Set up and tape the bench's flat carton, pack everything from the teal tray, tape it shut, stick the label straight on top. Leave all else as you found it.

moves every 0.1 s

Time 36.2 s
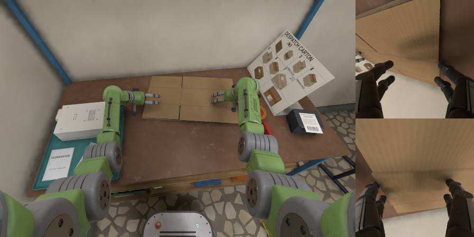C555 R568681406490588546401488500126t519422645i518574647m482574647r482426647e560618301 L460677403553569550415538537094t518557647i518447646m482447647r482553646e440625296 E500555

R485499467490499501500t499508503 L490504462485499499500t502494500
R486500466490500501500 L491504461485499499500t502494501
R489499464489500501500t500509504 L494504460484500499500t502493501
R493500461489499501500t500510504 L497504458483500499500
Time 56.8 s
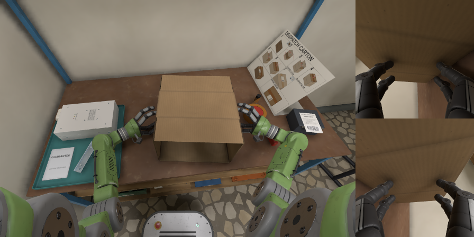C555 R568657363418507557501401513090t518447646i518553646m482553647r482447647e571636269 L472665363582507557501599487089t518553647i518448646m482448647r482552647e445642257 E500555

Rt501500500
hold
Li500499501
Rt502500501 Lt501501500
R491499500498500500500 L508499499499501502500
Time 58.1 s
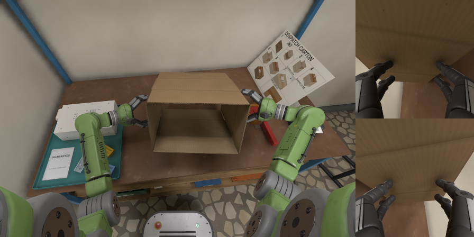C555 R565639366418532547500417556090t519447646i518553647m482553647r482447647e571630273 L468646363582531547501582443089t519552647i518447646m482448647r482552647e444637260 E500555

R483482508477500500500e501486519 L501479502478501502500e494487524
R483484507477500500500 L501482502478501502500
R483488507477500500500 L501484502478501502500
R483491507477500500500 L501486502477501502500t500502500
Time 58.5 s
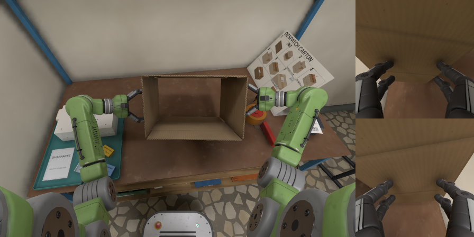C555 R562634368418545535499439579090t519447646i518553647m482553647r482447647e573623281 L466640364582544536502561421089t519553647i518448647m482448647r482552647e440631269 E500555

R483494507476501500500t501501501i500502500 L501490502477502502500i500498502
R483497507476501500500 L501492502478502502500
R483501507477500500500t501500501 L501495502478502502500i500498501
R483504506477500499500 L501498502478502502500
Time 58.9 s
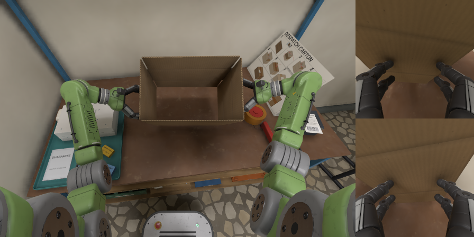C555 R559634371417553519500467594090t518449647i518554646m482553647r482447647e575614290 L462637364582553520502533406090t518552647i518447647m482448647r482552647e437623279 E500555

R483507506477500499500i500500501 L501502503477502501500
R483511505477500499500 L501505503478502501500
R484516505478500499500t502498500 L502510502479502501500
R486519503480500499500 L504514502480502502500
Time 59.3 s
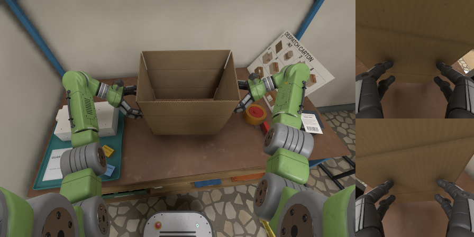C555 R556638372418556503499493600090t518448647i518554646m482553647r482447647e576604300 L460640365583556505502507400090t518552647i518446647m482448647r482552647e433614289 E500555

R488521501483500499500i500499501 L506516500483502502500
R490520500486500499500 L507515499486502501500t501503500
R490513499491500499500t501498500 L508510497492502501500
hold
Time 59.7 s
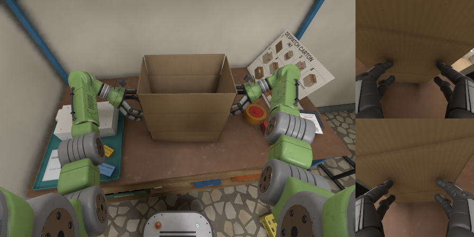C556 R556645372417556492499513599090t519447647i518553646m482553647r482447647e577600306 L459646365582556494502487401090t518552647i518446647m482448647r482552647e432610295 E500555

Ri500500501
Lt501504500
Lt501504499
L509500499i500500501
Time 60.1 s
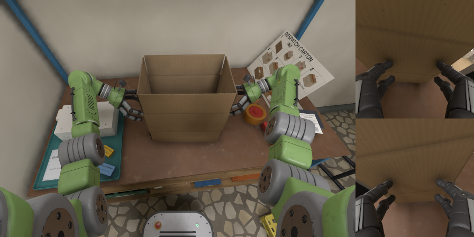C555 R556646372418556492499513599090t518447646i518553647m482553647r482447647e577600307 L459646365582557494502487401091t518553647i518446647m482448647r482552647e432610295 E500555

R491501499 L509501499i500501500
R491503499 L509503499i500501500
R492505498 L508504499
R494506495503498499500t502500501 L505503500503501500500
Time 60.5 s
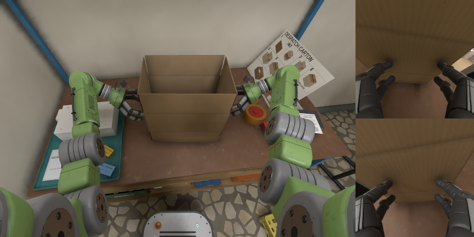C555 R556647372418556492499513599090t519446646i518552647m482553647r482447647e577600307 L459646365582556495502487401093t519555646i518446646m482448647r482552647e432610295 E500555

R496506489507496499500i500502501 L502500502507498501500
R496505480509494500500 L502498505508496501500t500500501i500502502
R496504470509492500500i500501500 L503496509508494501500
R494504465508492500500t499500500 L505495511508493501500t500498501
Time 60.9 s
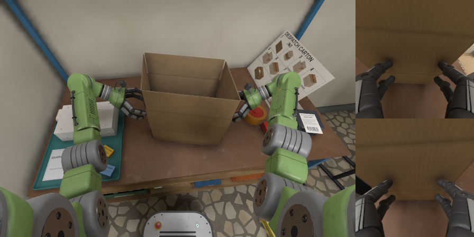C555 R555649364418557492491501600093t520446647i518555647m482553647r482447647e575605300 L460646369582557507510498400094t519556647i518446647m482448647r482552647e433614291 E500555

R493504463507492500500i500498500 L507496512508493502500t500497501
R492503463505492501500 L509496512507493501500i500502500
R491502465504492501500i500498500 L509497512505493501500t500498500
R490501469502493500500 L509498510503494501500t500498500i500500499
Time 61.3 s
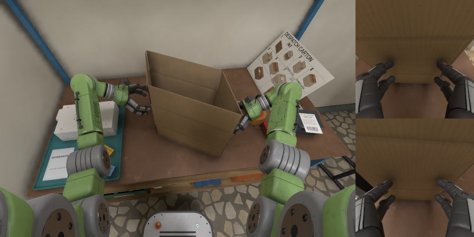C555 R552650350419557489482492598092t519446647i518554647m482553647r482447647e571608288 L463645375580557519518507402089t519553647i518448647m482448647r482552647e435618289 E500555

R492500480i500498500 L507499507501496500500
R501500508499499500500e504492513 L499500501500500500500
R510500535499503500500 L490500493500503500500t500499500i500499500
R513499544499505500500 L487500484500505500500
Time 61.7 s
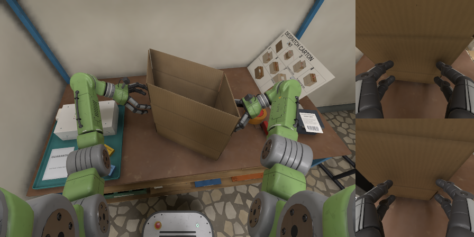C555 R553649356418557489482493598090t519446647i518552647m482553647r482447647e572605291 L462644374580557518517507402089t519552647i518447647m482448647r482552647e435618290 E500555

R511498539500506499500t499501499 L489499476500506500500
R508498530501506499500i500500499 L492499472500506500500t499501500
R507498523501507499500 L493498472500506500500
R509499514500507499500i500501500 L490499480500506500500
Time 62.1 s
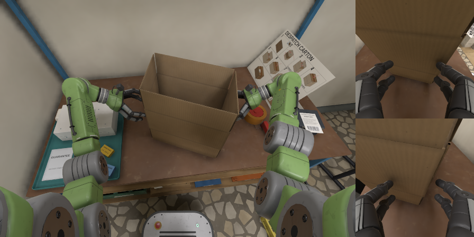C555 R556649368418556495490493599089t518447646i518552646m482553647r482447647e576604301 L458643364581557512510508401090t518552647i518447647m482448647r482552647e434618285 E500555

R513499508500507499500 L486500489500506500500t500501500
R516499503501508499500 L483500497499507500500
R517499500501507499500 L483499500499507500500
R511499498500505500500 L489499500
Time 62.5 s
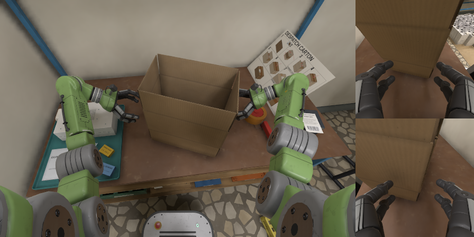C555 R563649370418557503499493600090t518447646i518553647m482553647r482447647e578605299 L452644362582557505501507400090t518553647i518447647m482448647r482552647e431614288 E500555

hold
R500499498500500500500
hold
hold
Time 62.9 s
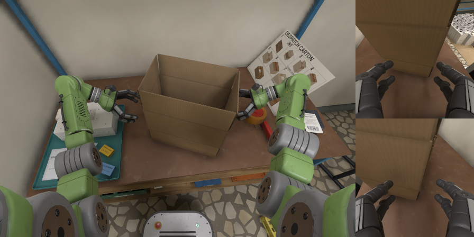C555 R563649370418557504499493600090t518447646i518553647m482553647r482447647e579605299 L452644362582557504500507400090t518553647i518447647m482448647r482552647e430614288 E500555

R514500491 L485499492
R529499484 L470499485
R537498480e518494494 L463499481
R534498481e517496496 L466499481
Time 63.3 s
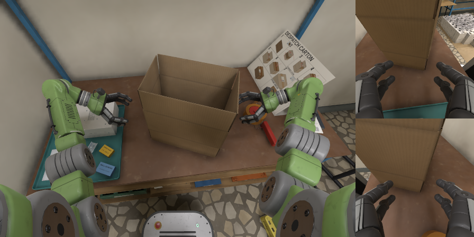C555 R573649365418557504500493600090t518447646i518553647m482553647r482447647e584603297 L442644358582557505501507400090t518553647i518447647m482448647r482552647e427612286 E500555

R521500487e511497498 L478500487500501500500
hold
R500500499
L500500500
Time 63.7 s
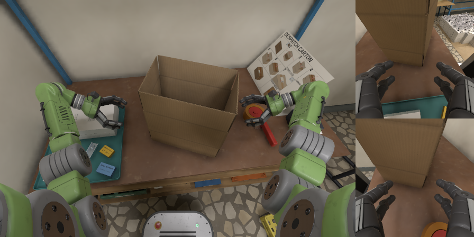C555 R578651362418557504499493600090t518447646i518553647m482553647r482447647e586604297 L437645355582557504500507400090t518553647i518447647m482448647r482552647e424610286 E500555

L500498499
R499493498e500501501 L500493498e500491501
R499486498e500487501 L500486498e500484501
R499480498e501479502 L499481499e499480502
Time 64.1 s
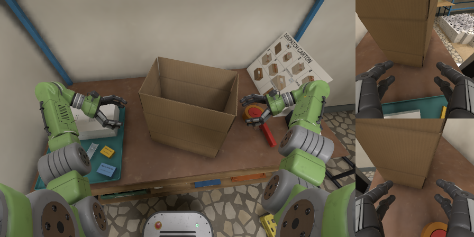C555 R578650362418557504499493600090t518447646i518553647m482553647r482447647e586604297 L437645355582557504500507400090t518553647i518447647m482448647r482552647e424609285 E500555

R499481498e500479501 L499482499e499482502
R499489498e500490501 L500489498e500490501
Re500496501 L500495499e500497501
R500499499 Le500501501
